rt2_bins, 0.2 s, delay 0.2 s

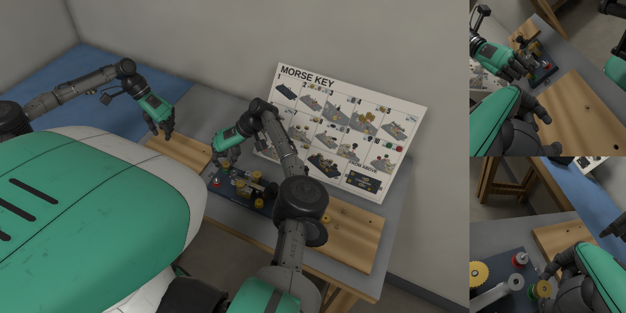R 520 86 51, 0 0 -100, -52 85 0, 9, tips 9 30 124, 20 64 125, 7 45 69, -10 42 61, -22 41 56. L 502 301 93, 0 0 -100, 6 100 0, 15, tips 15 -25 124, 15 -68 126, 6 -43 74, -10 -40 66, -21 -39 59. Base. Camera -45 -220 849, 58 28 -77, 44 -90 1

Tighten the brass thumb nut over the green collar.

0 128 128 128 128 128 128 221 126 117 130 127 138 130 128 128 128 128 128 128 128 128 128 128 128 128 128 128 128 215 128 128 128 128 128 128 128 128 128 128 128 128 128 128 128 128 128 128
